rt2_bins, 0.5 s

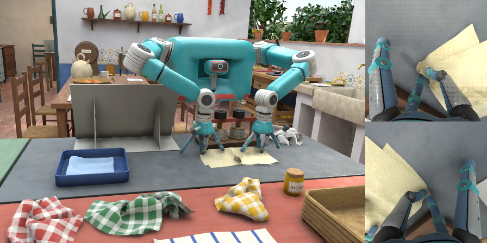R 416 -178 15, 0 1 -100, -100 8 0, 0, tips 0 -7 125, 86 0 117, 0 6 126, -86 0 117. L 452 67 16, 0 1 -100, 100 2 0, 0, tips 0 7 125, 86 0 116, 0 -5 127, -87 0 116. Base. Camera 1489 -644 452, -91 32 -26, 32 95 4

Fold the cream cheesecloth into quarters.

0 129 128 146 128 128 128 255 128 128 128 127 128 129 128 128 128 133 128 130 129 128 146 128 128 125 255 128 128 128 122 128 131 128 128 128 133 128 131 128 128 128
